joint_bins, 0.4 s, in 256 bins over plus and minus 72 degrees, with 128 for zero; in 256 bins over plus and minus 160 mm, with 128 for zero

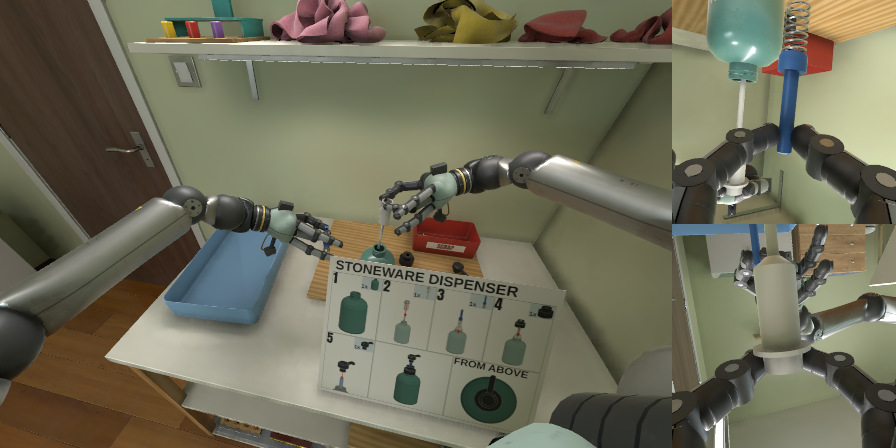R joints 112 82 -114 96 -24 61 -22, 549 -312 311, 22 94 -25, -97 23 1, 17, tips 0 -19 144, 23 80 145, 0 16 146, -23 84 143. L joints 77 17 -74 75 -45 23 -30, 609 -171 220, -3 -90 -43, 100 -3 -1, 5, tips 0 13 144, 23 -78 145, 0 -9 146, -23 -82 144. Torso joints 665. Base. Head -20 38. Camera 136 -32 624, 74 -27 -62, -34 -94 0

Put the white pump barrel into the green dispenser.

119 126 119 126 142 127 124 5 128 128 128 128 128 128 128 128 128 128 128 128 128 128 128 128 128 128 128 0 128 128 128 128 128 128 128 128 128 128 128 128 127 128 128 128 128 128
